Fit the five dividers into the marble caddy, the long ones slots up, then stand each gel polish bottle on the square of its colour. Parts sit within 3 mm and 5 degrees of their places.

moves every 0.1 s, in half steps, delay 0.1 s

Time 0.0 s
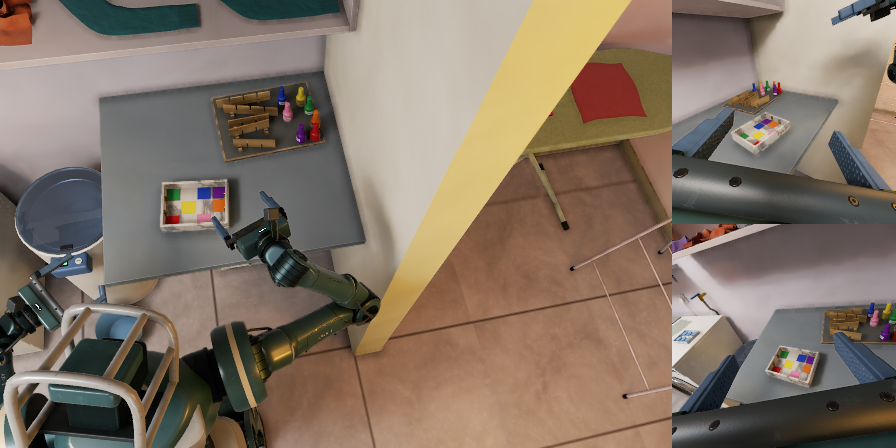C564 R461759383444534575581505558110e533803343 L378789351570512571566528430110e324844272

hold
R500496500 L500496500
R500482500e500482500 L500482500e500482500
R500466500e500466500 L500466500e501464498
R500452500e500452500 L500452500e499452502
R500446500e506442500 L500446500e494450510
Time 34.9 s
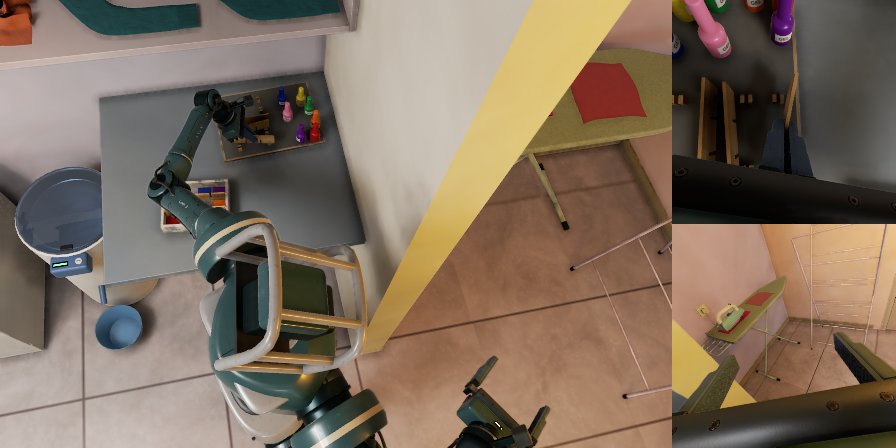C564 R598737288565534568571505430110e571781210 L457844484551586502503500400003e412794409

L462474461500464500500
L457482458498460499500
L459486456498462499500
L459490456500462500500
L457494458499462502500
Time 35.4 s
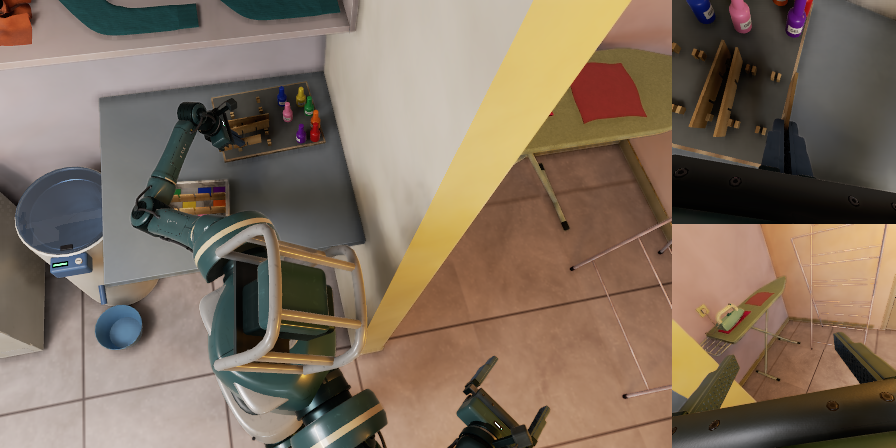C564 R598737288565534568571505430110e571781210 L449836475548586517532501405003e403799392

L456496456499460502500
L456496456500460500500
L457498458500462500500
L457500458500462500500
L457500455500462500500e507516429
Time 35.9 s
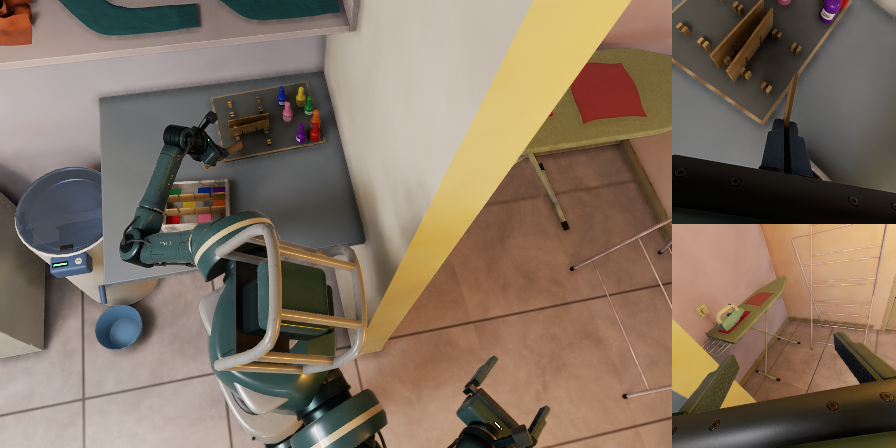C564 R598737288565534568571505430110e571781210 L437834463538586535565502424003e399802372

L456500453500460500500
L457502455500460500500
L456502456500462500500
L456502453500462500500
L456502453500462500500
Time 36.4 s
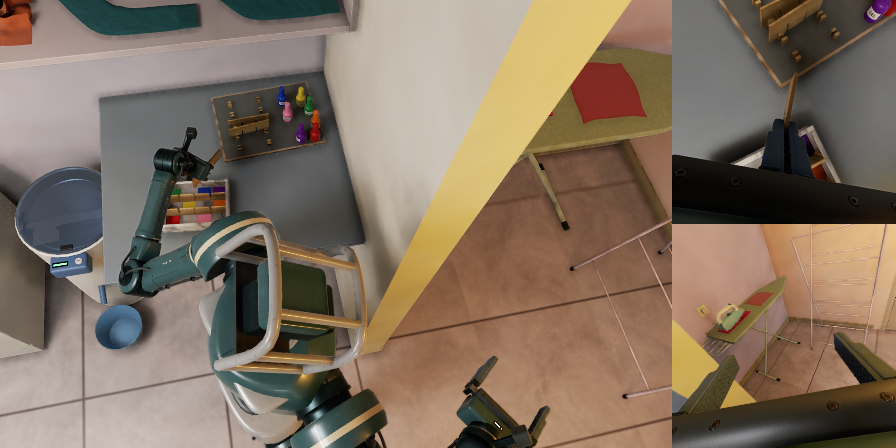C564 R598737288565534568571505430110e571781210 L426834451524585547587502451003e401805354

L456502453500460500500
L454502455500462500500
L456504453500462500500
L456506453500462500500
L460508454500464500500e534512455
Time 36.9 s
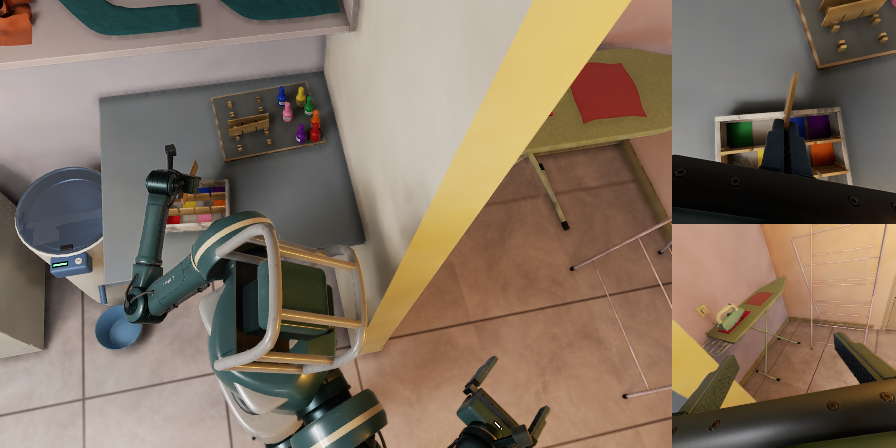C564 R598737288565534568571505430110e571781210 L414834439507584553599502484003e407807338

L465510461498468499500e532512464
L474510472500478500500
L483508483499486502500
L492508491499492502500
L497506497
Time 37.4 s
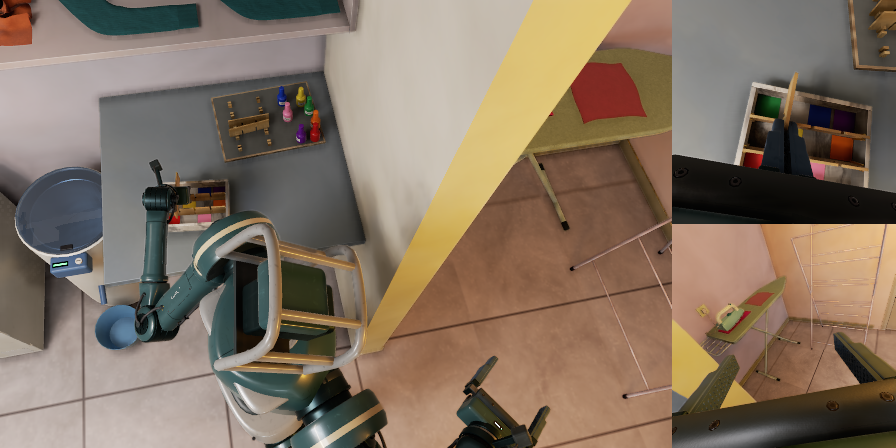C564 R598737288565534568571505430110e571781210 L406836431494584554600502509003e414809329

hold
hold
hold
L503506497501500498500
L504512495
L503514497
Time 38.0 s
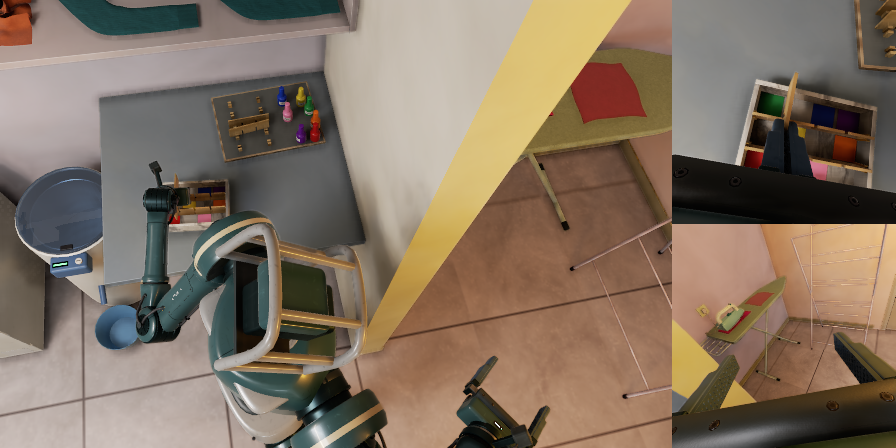C564 R598737288565534568571505430110e571781210 L406837430493584553599502510003e414809328

L500516500
L498518499
L498522499
L500526500e498496496
L500528500498500499500
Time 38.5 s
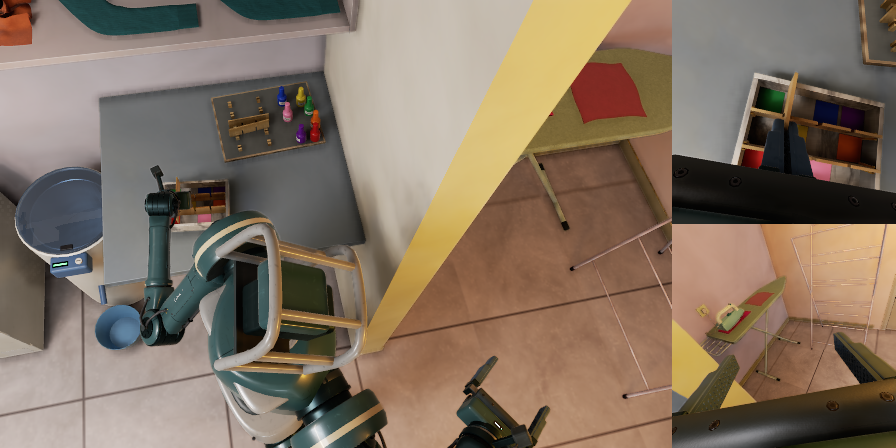C564 R598737288565534568571505430110e571781210 L406841430493584554599501510003e417810327

L500520500
hold
hold
hold
L500508500e497496497
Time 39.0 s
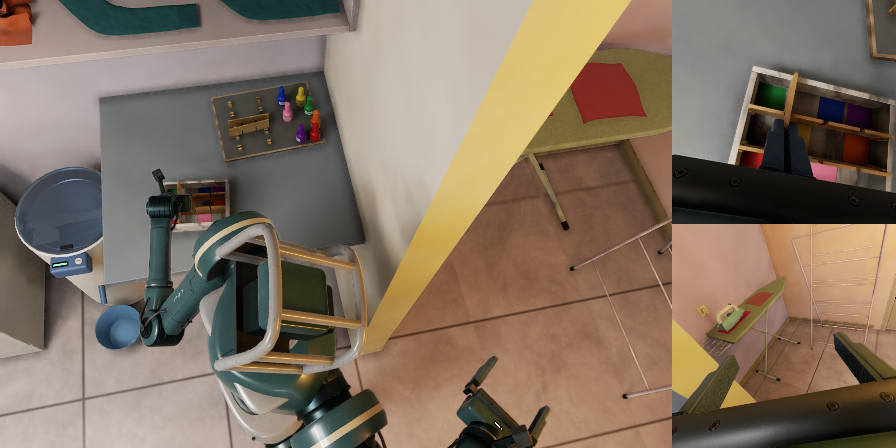C564 R598737288564534568571505430110e571781210 L406845430494584553600501510003e416810327

L500516500e493492496
L500522500e493490496
L500522500e493490496
L500516500
L500510500
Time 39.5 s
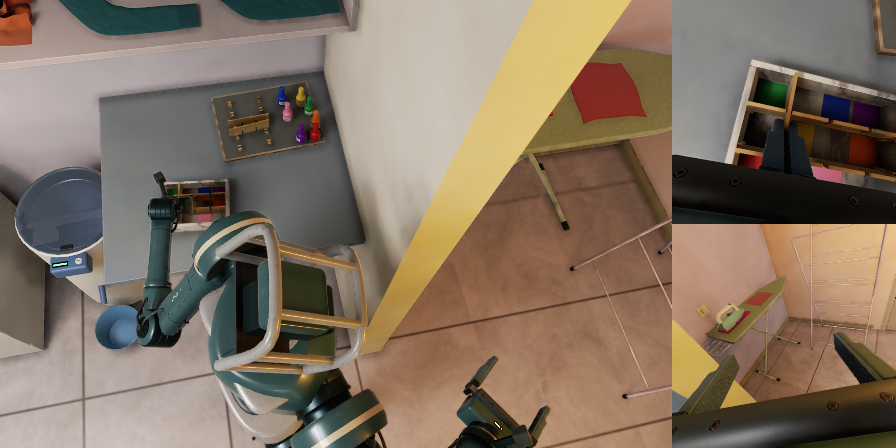C564 R598737288564534568571505430110e571781210 L406849430494584554600501510003e415808326

L500506500
L500504500
hold
hold
L500502500500500500514
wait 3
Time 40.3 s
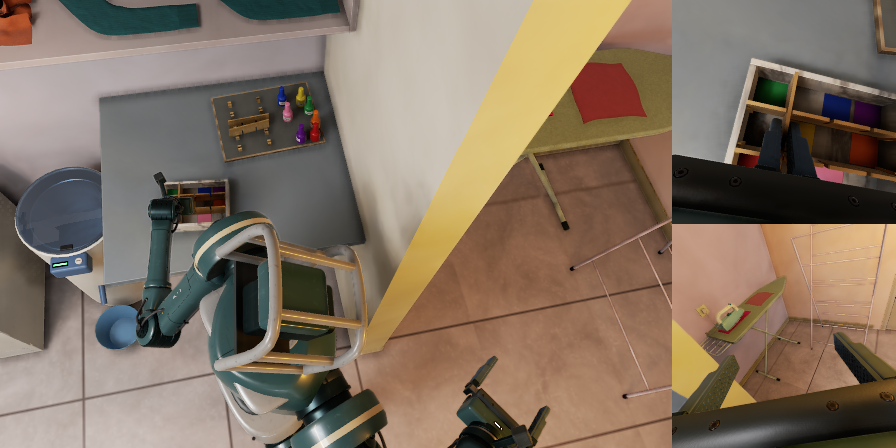C564 R598737288565534568571505430110e571781210 L406849430494584554600501510013e415808326

L500496500
L500484500
L500468503500502500500
L508450515499508502500e477492520
L518442529499514502500e477506541
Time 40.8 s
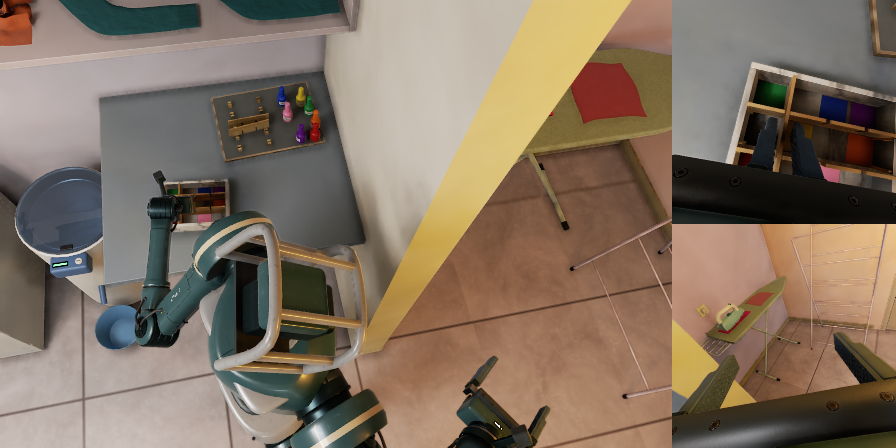C564 R598737288565534568571505430110e571781210 L406847430494584554600501510017e414807326

L529452549496524502500e469508563
L537470564495532503500
L540486572493536505500
L540496572493536505500
L540500572493538505500
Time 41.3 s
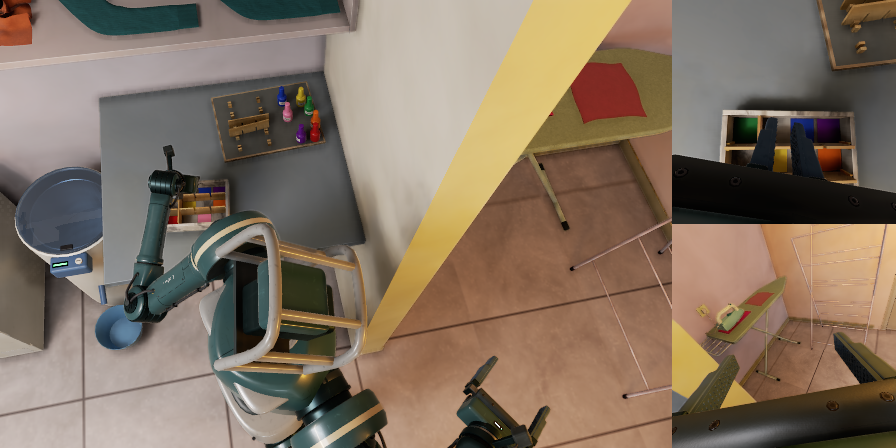C564 R598737288564534569571505430110e571781210 L412836441502586551599503490017e405807342

L540500570495538503500
L540500572495536503500
L539500571496536505500
L540498570496536505500
L540498570495536503500
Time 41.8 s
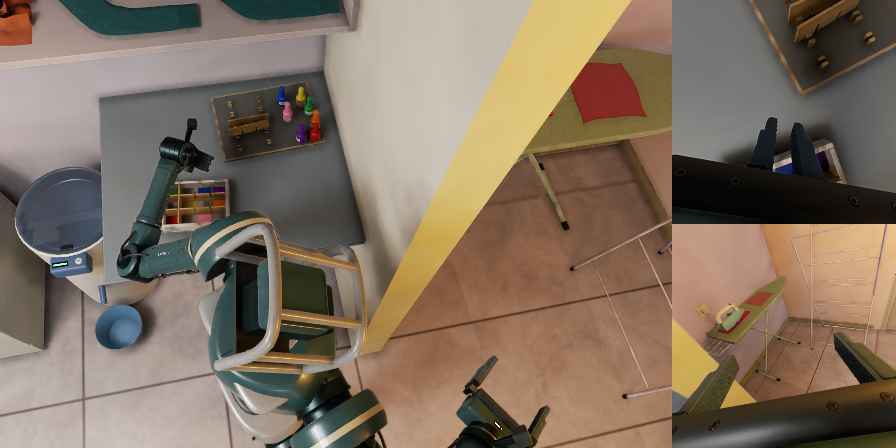C564 R598737288564534569571505430110e571781210 L424837461515590542589506455017e398802367

L542498571493536505500
L542500571495538506500
L542500571496538505500
L539500568495536503500
L539498568495536503500
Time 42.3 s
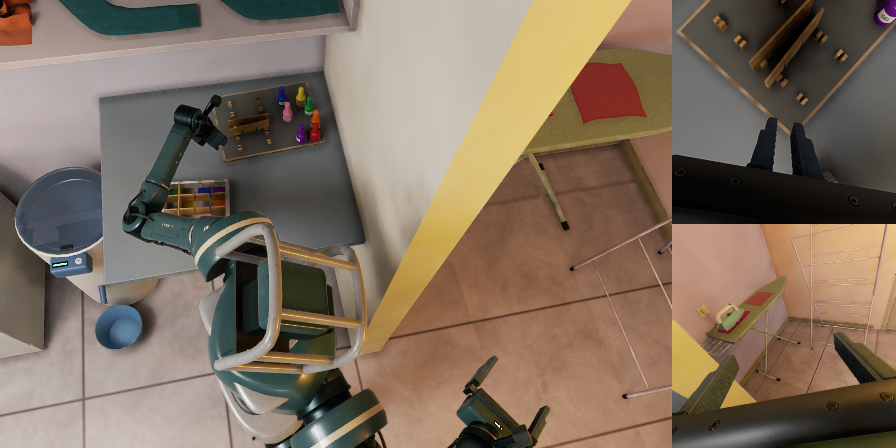C564 R598737288564534569571505430110e571781210 L434837479523593530569506428017e400795391

L540500570495536503500
L540500570495536503500
L540502567496536505500
L532504557497530503500
L527508548497524503500
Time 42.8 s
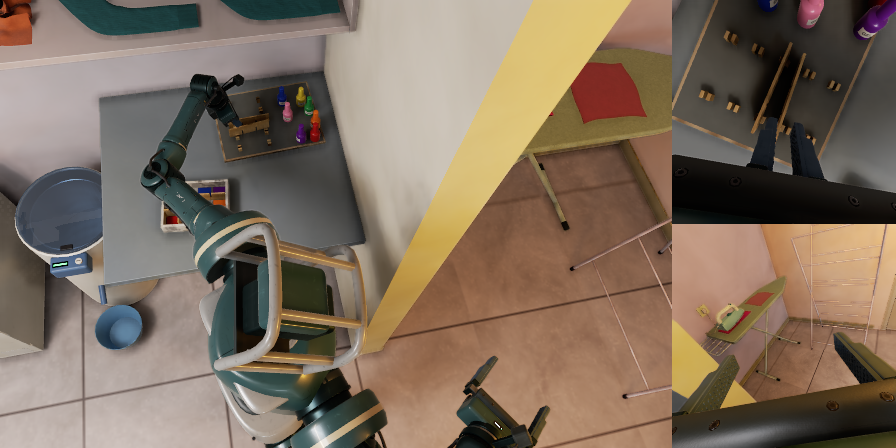C564 R598737288564534568571505430110e571781210 L444838497527595515542503409017e412784415

L518512537497520503500
L512514526499514502500
L507514517500508500500
hold
hold
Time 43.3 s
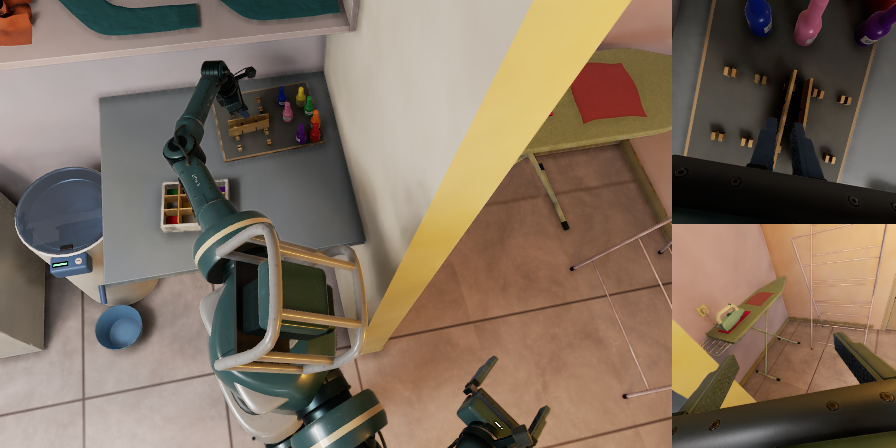C564 R598737288564534568571505430110e571781210 L449840506527596509527501404017e424777427

hold
L500502500
L500504500
L504516498
L507530498499500502500
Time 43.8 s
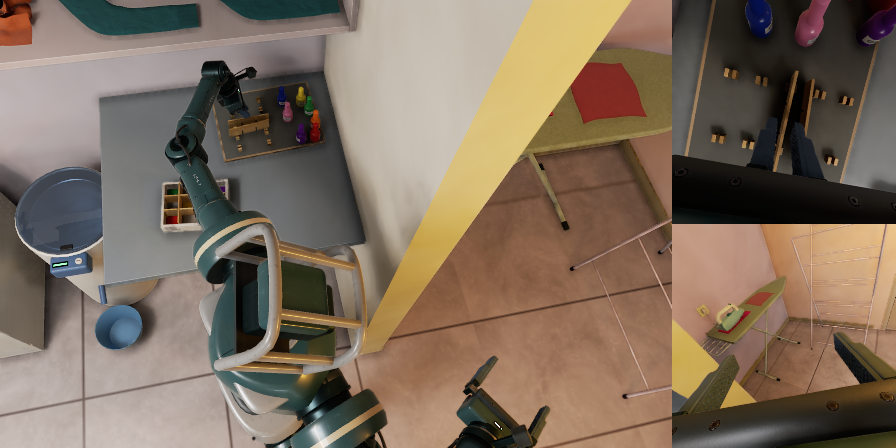C564 R598737288565534568571505430110e571781210 L449841506527596509527502404017e425777427

L508540499
L509542502
L507534501
L502518501
L500508500
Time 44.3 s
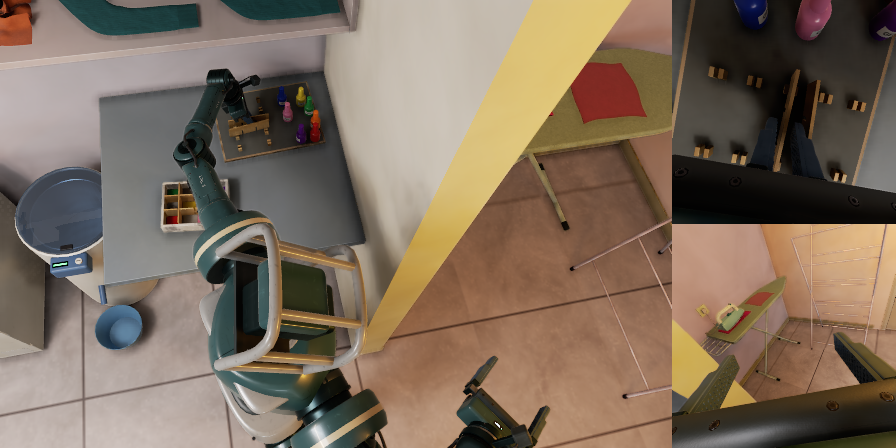C564 R598737288564534568571505430110e571781210 L451849506526596508527501404017e429782428

hold
hold
hold
L500498500500500500483
hold
hold
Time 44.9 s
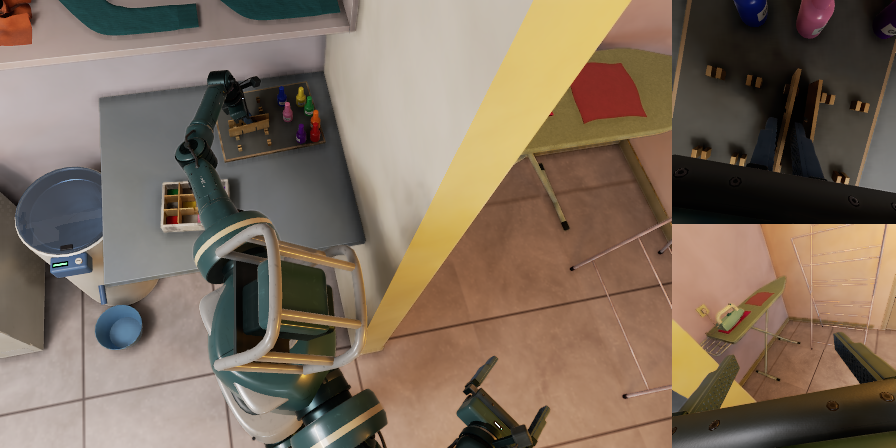C564 R598737288565534568571505430110e571781210 L451851506526596509527501404017e429783428

hold
L500492500
L500476500
L498458496500498500500e476486495
L493450486500492500500e459488483
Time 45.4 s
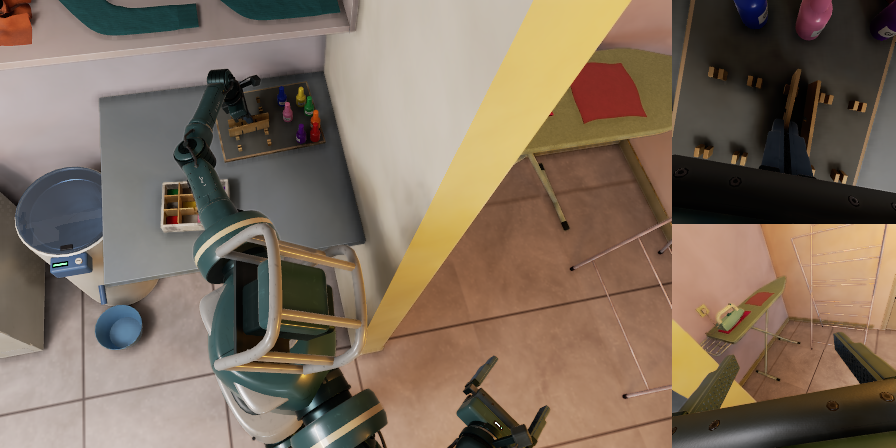C564 R598737288564534568571505430110e571781210 L451848506526596509527501404003e428781428

L493448478500488500500e451496474
L492458464498482499500e448516460
L487470451498474499500e445532447
L479478442500468500500e443538437
L477484435500464500500e449540431
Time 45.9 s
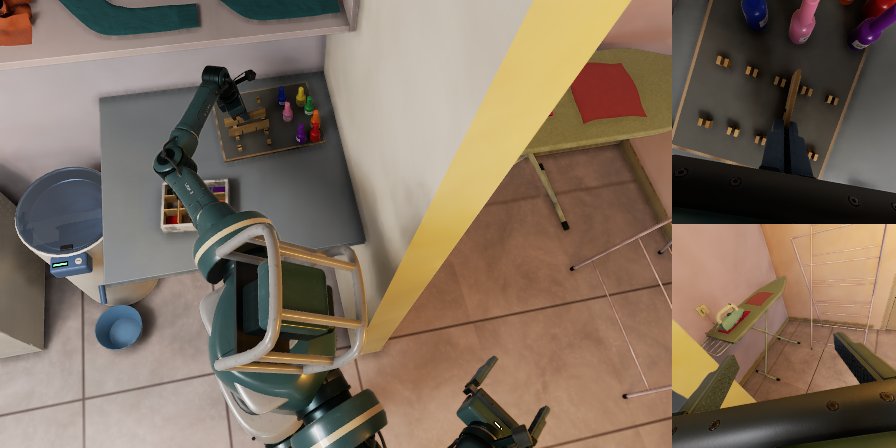C564 R599737288564534568571505430110e571781210 L449837499525596512540501408003e416783419

L477490429499462502500e455542426
L477494429498460499500
L477498426498460499500
L477500426500460500500
L477500426499460502500
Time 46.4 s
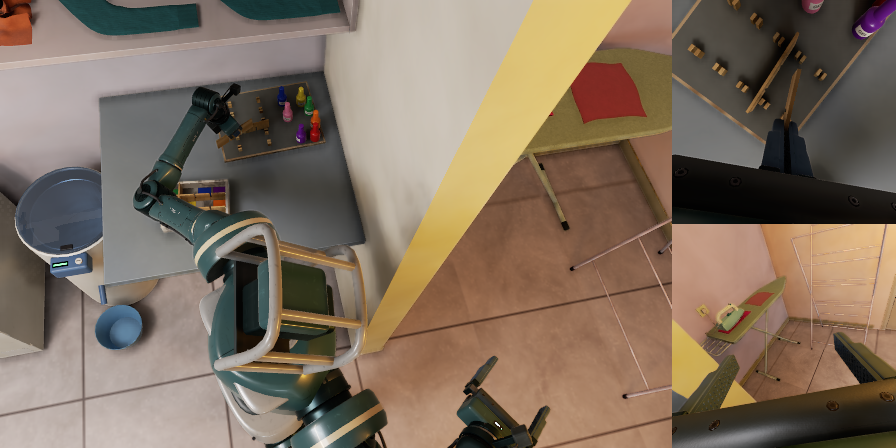C564 R598737288565534568571505430110e571781210 L443834481520596521568502427003e404793400

L478500428500460500500
L478502425498460499500
L478502425498460499500
L478500428500460500500
L477500426499460502500
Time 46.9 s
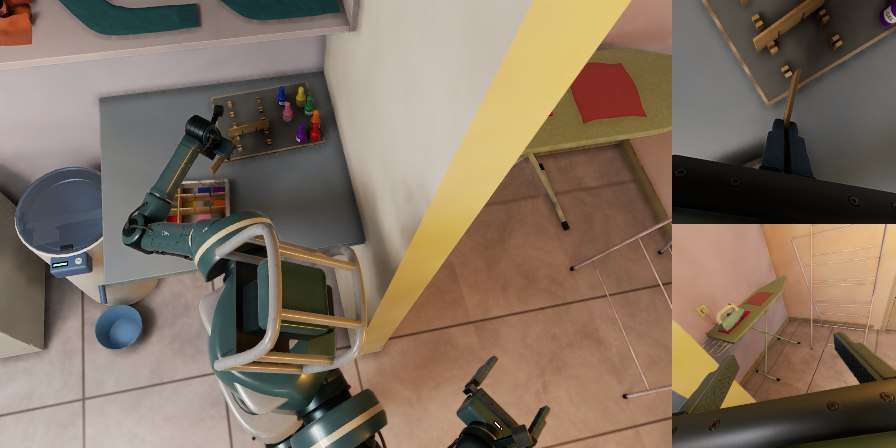C564 R598737288565534568571505430110e571781210 L437834462512595528590502456003e399800381

L478502425499462502500
L478504425500462500500
L478504428500462500500
L478506431498462499500e516518427
L482510439498466499500e520516435
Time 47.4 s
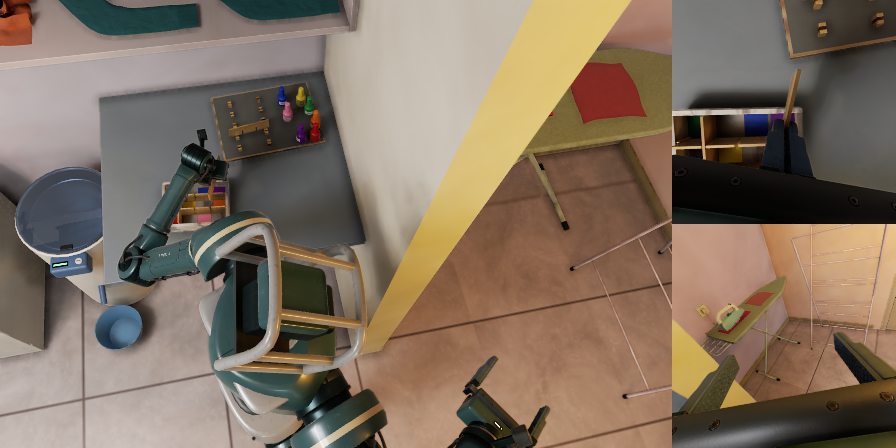C564 R598737288565534568571505430110e571781210 L431834442501595532599502490003e400804361

L487512454500476500500e515512449
L492512469500484500500e510506464
L495510485e506504481
L497508495e505502491
L498506499499500502500e501500498
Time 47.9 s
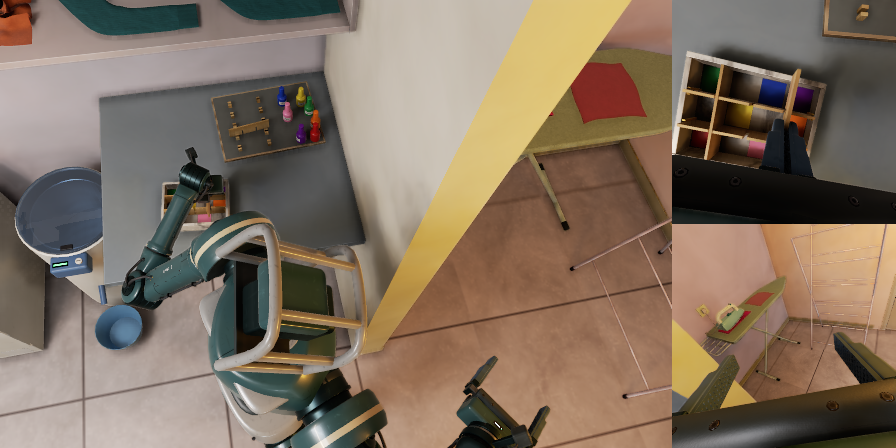C564 R598737288565534568571505430110e571781210 L428836432496595532599501510003e403807349

hold
hold
hold
L501504498501500498500
L504512498
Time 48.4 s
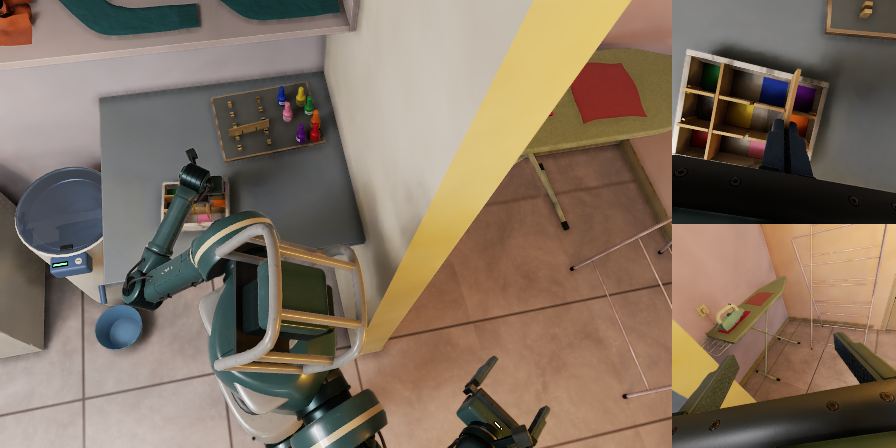C564 R598737288565534568571505430110e571781210 L428837432495595531599502510003e403807348

L504516498
L501516498
L500518500
L500522500
L500526500
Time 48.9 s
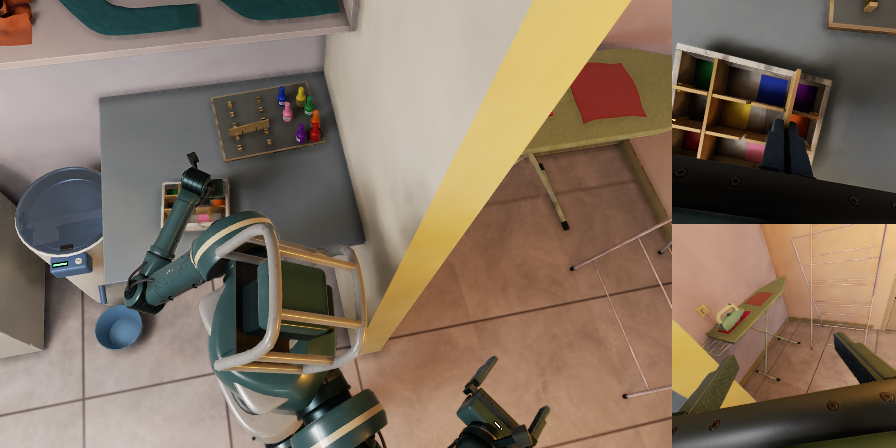C564 R598737288564534568571505430110e571781210 L429841431496595532599501510003e405808346

L500530500
L500520500
L500510500
hold
hold
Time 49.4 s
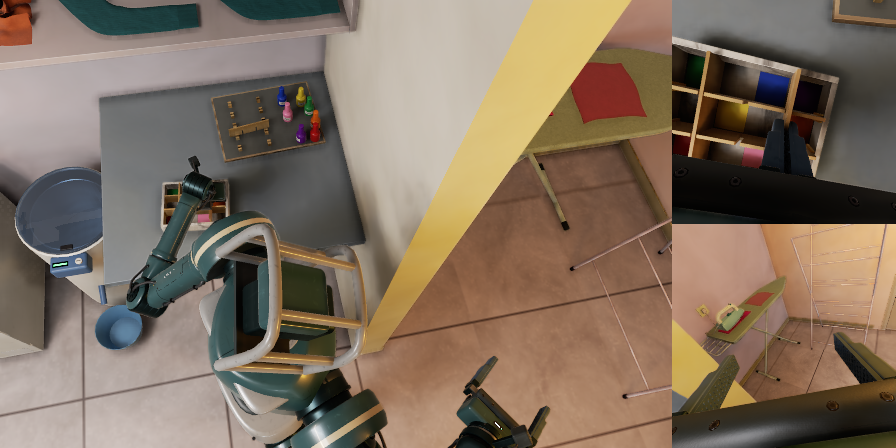C564 R598737288565534568571505430110e571781210 L429845431496595532599501510003e406809345

hold
L500508500
L500516500
L500522500
L500522500
L500518500
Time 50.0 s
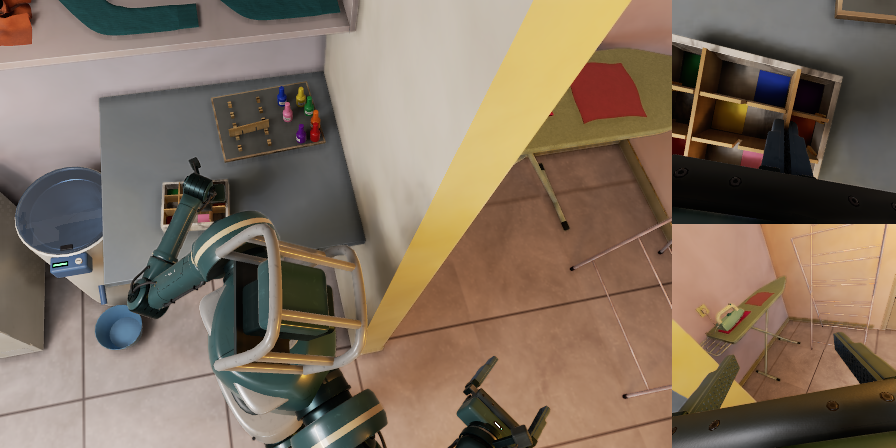C564 R598737288564534568571505430110e571781210 L429848431496595532599501510003e407809344

L500510500
L500506500
L500504500
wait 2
L500504500500500500514
hold
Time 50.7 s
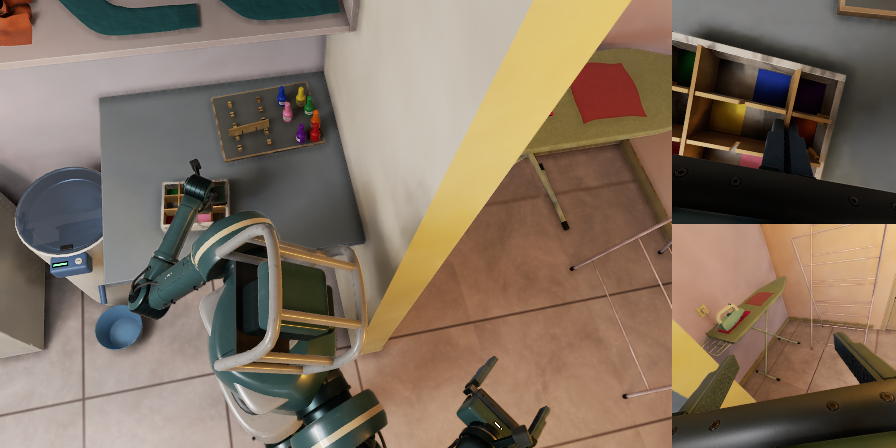C564 R598737288564534568571505430110e571781210 L429849431496595532599501510003e407810344

hold
hold
L500496500
L500480500
L500462503
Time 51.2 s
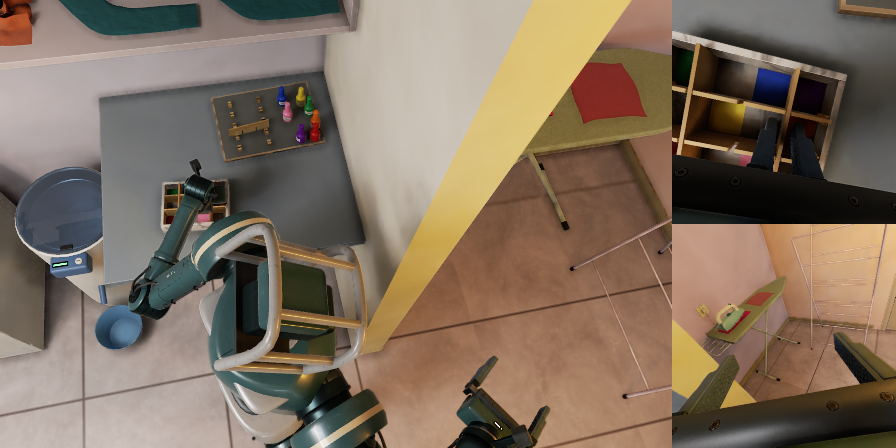C564 R598737288565534568571505430110e571781210 L429849431496595532599501510017e407810344

L502434513500506500500
L506418524501514498500
L514428544501524498500
L520452562503534497500
L522478569504538498500
